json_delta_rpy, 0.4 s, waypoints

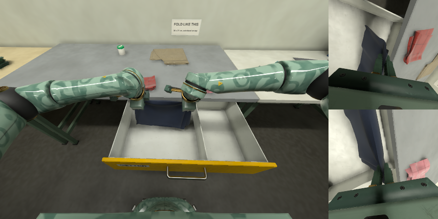R 548 -99 881, 46 -1 -89, 89 -2 46, 7. L 555 107 882, 45 -1 -89, 89 -1 45, 8. Base. Head 0 50. Camera 183 0 1276, 64 0 -77, 0 -100 0

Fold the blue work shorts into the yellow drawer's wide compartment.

{"right": {"position": {"x": 35.0, "y": -0.6, "z": -0.7}, "rotation": {"roll": 0.1, "pitch": -3.3, "yaw": -0.1}, "grip": 0.04}, "left": {"position": {"x": 34.8, "y": 0.6, "z": -1.3}, "rotation": {"roll": 0.0, "pitch": -3.7, "yaw": 0.0}, "grip": 0.04}, "base": {"forward": 0.0, "left": -0.1, "turn_left": 0.0}}
